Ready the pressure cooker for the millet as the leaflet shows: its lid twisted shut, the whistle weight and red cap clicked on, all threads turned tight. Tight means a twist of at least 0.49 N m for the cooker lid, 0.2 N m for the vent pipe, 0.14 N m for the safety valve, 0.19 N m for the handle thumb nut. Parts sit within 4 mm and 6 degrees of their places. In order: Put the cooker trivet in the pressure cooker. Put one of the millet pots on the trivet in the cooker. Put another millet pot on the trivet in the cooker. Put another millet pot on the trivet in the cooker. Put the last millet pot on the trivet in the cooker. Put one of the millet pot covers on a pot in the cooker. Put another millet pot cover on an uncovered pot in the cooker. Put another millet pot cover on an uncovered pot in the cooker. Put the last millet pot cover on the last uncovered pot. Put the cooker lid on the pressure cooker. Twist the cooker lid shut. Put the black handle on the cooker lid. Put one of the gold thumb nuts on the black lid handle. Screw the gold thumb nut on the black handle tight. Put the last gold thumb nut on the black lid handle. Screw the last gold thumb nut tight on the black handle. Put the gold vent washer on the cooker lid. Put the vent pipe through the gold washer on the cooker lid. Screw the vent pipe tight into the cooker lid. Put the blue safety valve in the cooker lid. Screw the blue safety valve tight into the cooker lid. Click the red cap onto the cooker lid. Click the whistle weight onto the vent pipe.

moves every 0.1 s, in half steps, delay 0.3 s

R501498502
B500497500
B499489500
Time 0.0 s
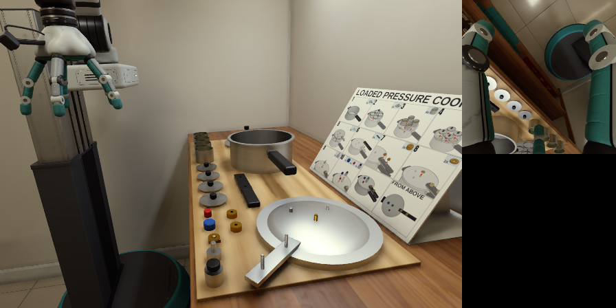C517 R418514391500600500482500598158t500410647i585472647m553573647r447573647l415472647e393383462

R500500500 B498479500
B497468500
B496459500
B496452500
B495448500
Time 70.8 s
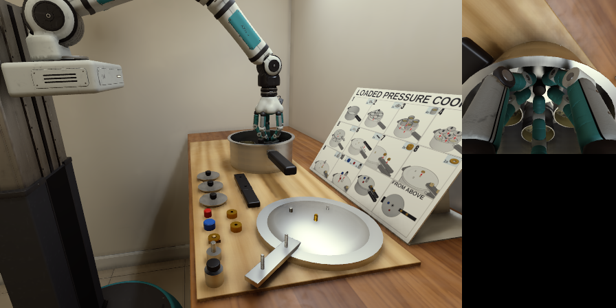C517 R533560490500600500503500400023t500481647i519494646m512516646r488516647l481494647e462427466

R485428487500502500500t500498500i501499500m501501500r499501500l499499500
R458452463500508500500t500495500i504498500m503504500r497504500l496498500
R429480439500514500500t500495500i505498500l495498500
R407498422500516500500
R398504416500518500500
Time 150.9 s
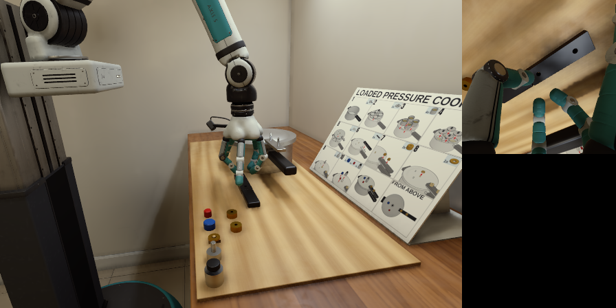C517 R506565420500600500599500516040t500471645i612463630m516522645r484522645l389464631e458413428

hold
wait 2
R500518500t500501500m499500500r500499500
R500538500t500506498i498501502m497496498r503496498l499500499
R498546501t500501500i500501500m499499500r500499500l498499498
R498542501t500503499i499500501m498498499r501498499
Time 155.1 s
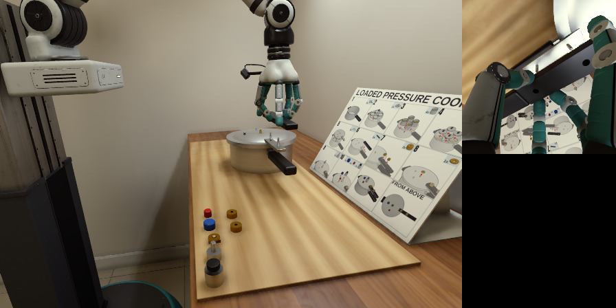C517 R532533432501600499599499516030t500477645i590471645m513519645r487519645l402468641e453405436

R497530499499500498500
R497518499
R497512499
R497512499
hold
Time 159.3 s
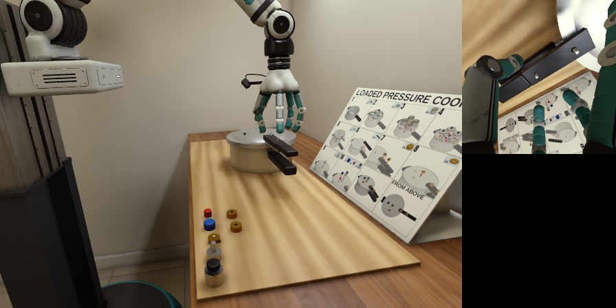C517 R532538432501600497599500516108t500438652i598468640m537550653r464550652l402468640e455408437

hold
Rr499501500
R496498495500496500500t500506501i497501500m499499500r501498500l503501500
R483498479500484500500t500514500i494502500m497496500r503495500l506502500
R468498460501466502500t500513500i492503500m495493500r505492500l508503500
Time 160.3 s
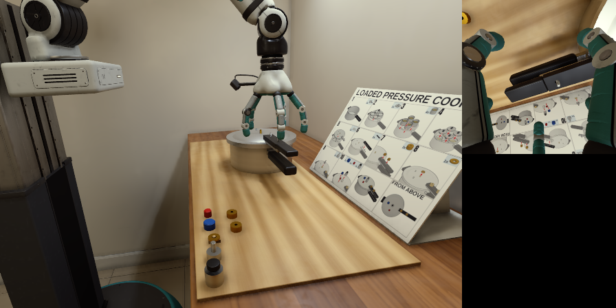C517 R523538419501600498585500552138t500425647i574476647m546563647r454563647l426476647e451403430

R462506449500456500500t500505500i489503500m494492500r507491500l510503500
R469508464499466503500t500507500i490504500m494492500r507491500l510503500
R472516465498468501500t500508500i489504500m494491500r507491500l511504500
R465540455500460500500t500508500i489504500m494491500r507490500l511504500
R456566446500452500500t500508500i489504500m493491500r507490500l511504500
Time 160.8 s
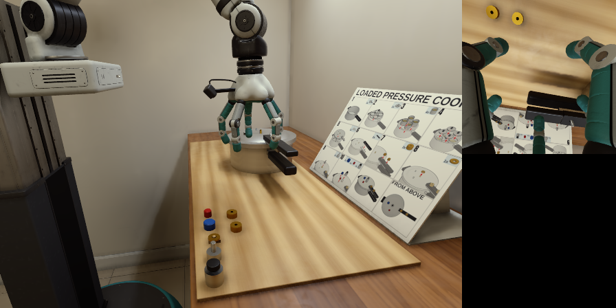C517 R510540402500600499548500587113t500432647i559481647m537551647r464550647l440480647e445400422

R457588443500452500500t500508500i489504500m493491500r507490500l511504500
R462596449500458500500t500508500i489504500m493491500r507490500l511504500
R470582461500468500500t500509500i488504500m493490500r507490500l511504500
R476556474500476500500t500510500i488503500m493490500r507490500l512503500
R485528487t500511500i488503500m493490500r507490500l512503500
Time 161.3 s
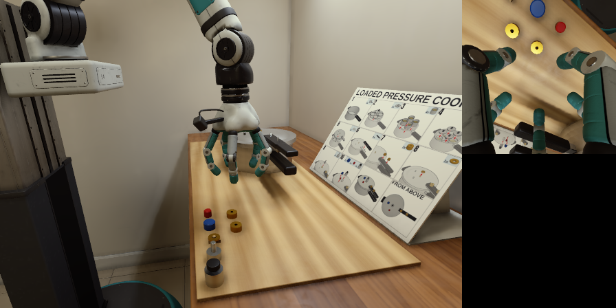C517 R500559389500600500511500599082t500445647i543486647m528539647r474536647l456486647e450410411

R494508496497496499500t500512500i489503500m493490500r505494500l512504500
R500498500497498499500t500512500i494502500m496495500r503495500l506502500
R498498501t500512499i495502499m496495499r503496499l505502499
Rt500511499m497496499
Rt500502499i494502498m496495498r503496498l506502498
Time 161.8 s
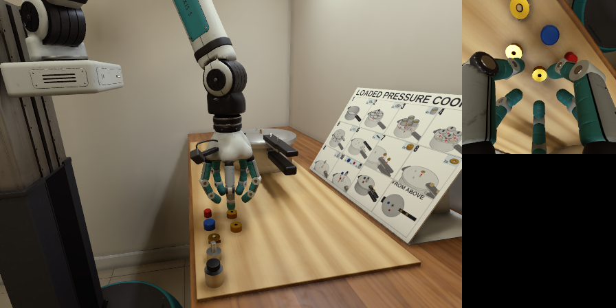C517 R497567385500600500499500600051t500461647i528491647m518525647r483524647l472491647e453415407

Rt500506497i487504494m491488494r508489494l514504494
R498500501t500501500i499500500m499498500r501499500l502501500
R498520501r499501502
R498544501t500500502i504499503m502503503r498503503l496499503
R498548501t500502501i499501501m499498501r501499501l502500501
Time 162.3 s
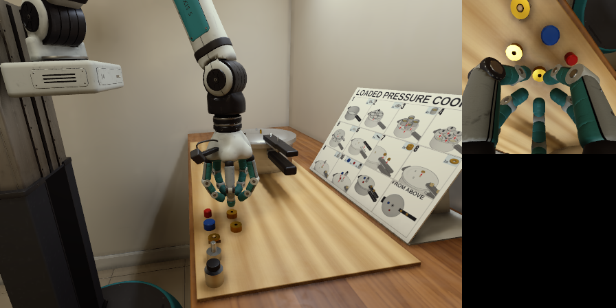C517 R497567385500600500499500600029t500472645i518494643m512516644r489516643l482494643e453415407

R498538501t500504501i497501501r502497501l503501501
R498520501t500505500i496501500m497496500r502497500l504501500
R496508502t500505500i496501500m497496500r503496500l504502500
Rt500505500i495502500r503496500l505502500
Rt500505500m497496500r503496500l502501500
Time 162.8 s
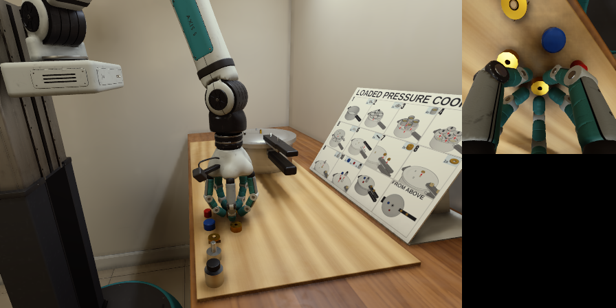C517 R497577385500600500499500600029t500475647i520493647m512517646r488517647l480493647e457423405

R498498501t500505500i501500500m500501500r500500499l500500499
Rt500505500i501500499m500501499r500500499
R498496501t500503499i493503497m496494497r504494497l508503497
R499476503500498500500t500505497i488504495m492489494r508489495l512504495
R502450508500496500500t500507495i485505493m490486492r510486492l515505493
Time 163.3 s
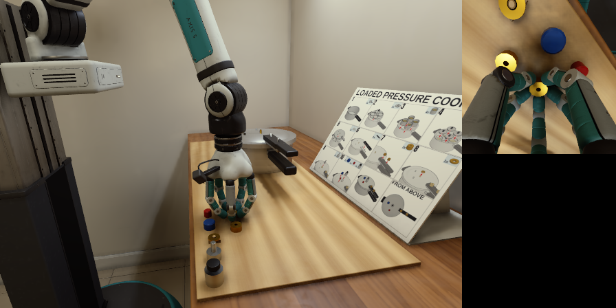C517 R497577385500600500499500600022t500481647i519494647m511516647r489515647l481494647e457423405

R515436531500482500500t500508495m491488492r509488492
R525434557500466500500i487506493m492489493l513505493
R537436578500452500500r508489493
R542436588500446500500
R542436593500444500500
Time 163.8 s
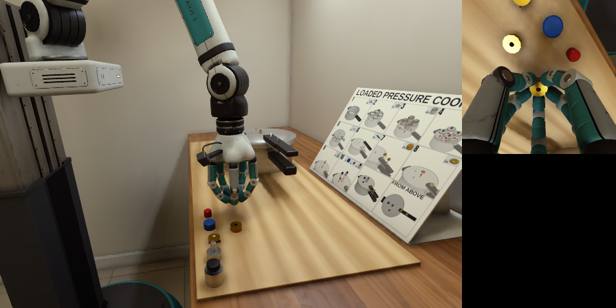C517 R500565392500600499486501599019t500481646i517494647m510514647r490513647l483494647e454414411

R541436591502444499500
R543438590503442501500
R544440592501442502500
R545444594500442500500
R546450596502442499500i487507492
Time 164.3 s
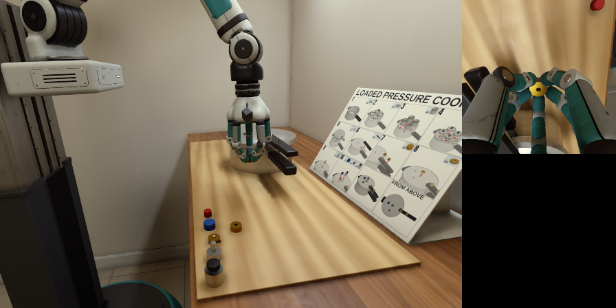C517 R512549416500600500439500579019t500481646i517494647m510514647r490513647l483494647e451405427

R546458596502440499500
R545466594502442499500
R536476576500452500500
R525482552500466500500
R513488527502482499500
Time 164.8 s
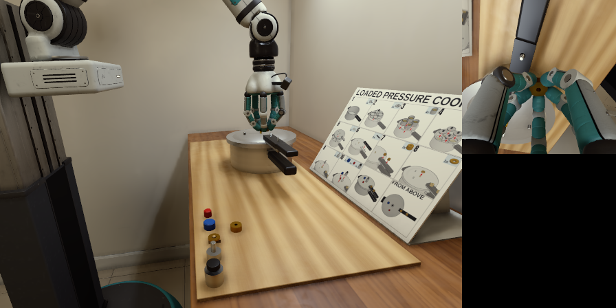C517 R525537441500600500407500535019t500481646i517494647m510514647r490513647l483494647e451403440

R504494509502492499500
R500498500
hold
hold
hold
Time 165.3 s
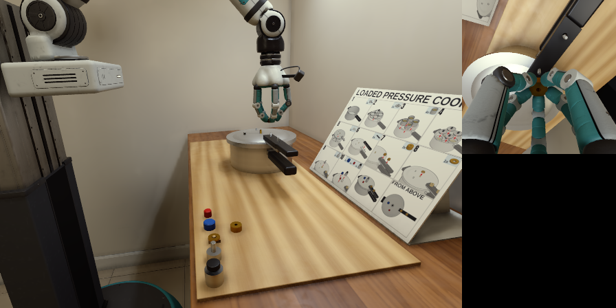C517 R529534449500600500402500519019t500481646i517494647m510514647r490513647l483494647e452404444

hold
hold
R496498497
hold
R498498496
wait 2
R497514499i486508492m493489494r509490493l512505494
R496530497
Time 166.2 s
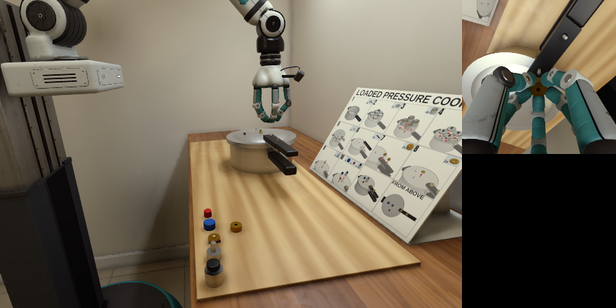C517 R529535449500600500402500519019t500481646i517494647m510514647r490513647l483494647e452404444

R496536497
R499530498
R497522499
R497512499
R497504499
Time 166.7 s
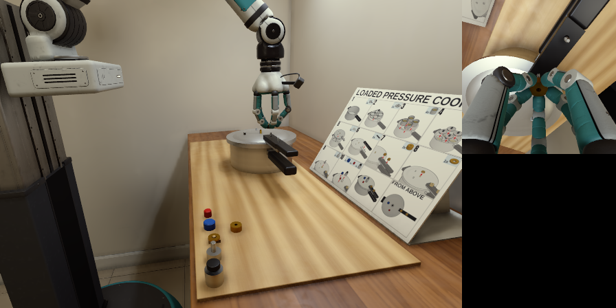C517 R528541449500600500402500519019t500482646i517495647m510514647r490514647l483495647e455408444

hold
hold
R499504498
R499510498500508500500
R497508499500544500500
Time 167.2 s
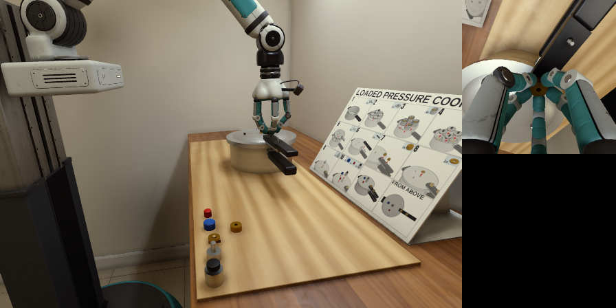C517 R528543449500600500402500519019t500482646i517495647m510514647r490514647l483495647e456409444

R497502499500584500500
R496502497500604500500
R496502497500608500500
R496502497500608500500t499507497m492489493
R496502497500608500500
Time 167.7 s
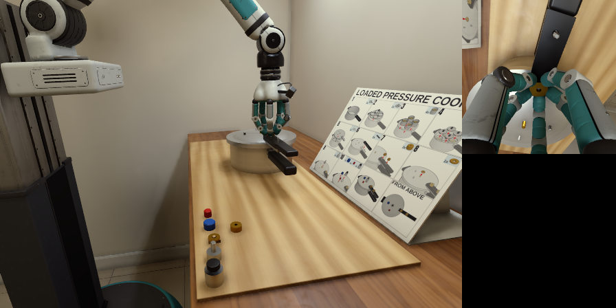C517 R529545449500600500430500571019t500482646i517495647m510514647r490514647l483495647e456410444

R496502497500608500500
R496502497500608500500
R496502497500608500500
R496502497500608500500
R496502497502608499500
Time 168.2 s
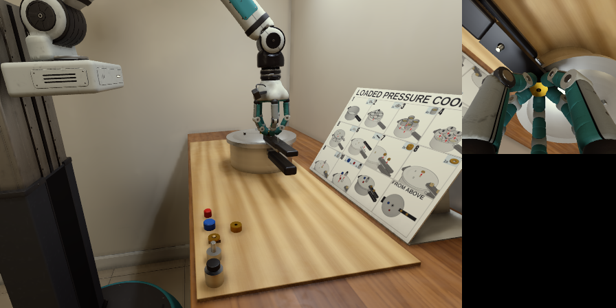C517 R529545449500600500510500599019t500482646i517495647m510514647r490514647l483495647e456410444

R496502497502608499500t499506497i486509491
R496502497501608502500
R496502497501608502500
R495502498500608500500
R495500498500608500500
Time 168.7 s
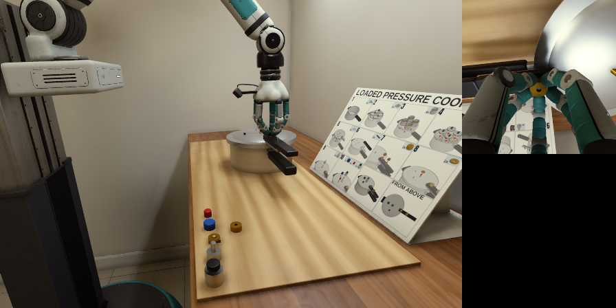C517 R529545449500600500588500547019t500482646i517495647m510514647r490514647l483495647e456410444

R495502498500608500500
R496502497500610500500
R496500497501608502500
R496500497503608501500
R495502498500608500500
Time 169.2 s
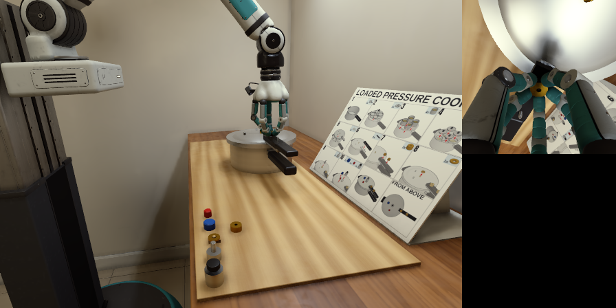C517 R529545449500600499583499443019t500482646i517495647m510515647r490514647l483495647e456410444

R495500498500608500500
R496500500500608500500
R497500499500608500500t499506497r508488493l512503494
R497500499500606500500
R497500499502606499500
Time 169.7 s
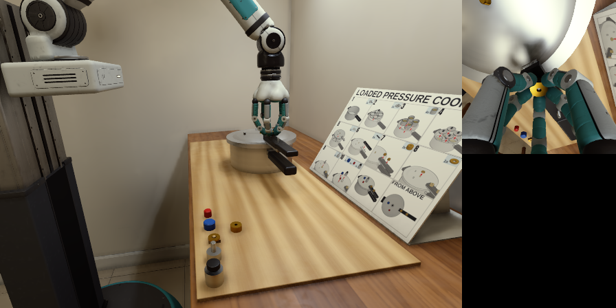C517 R529545449500600500498500400019t500482646i517495647m510515647r490514647l483495647e456410444

R497500499502608499500
R497500499500608500500
R497500499500606500500t499506497i486507492r508489493l511504495
R497500499500576500500t500503499i493504497m497494497r504495497l505502498
R497500499500530500500t500499500i500501500m500500501r501500500l501500500
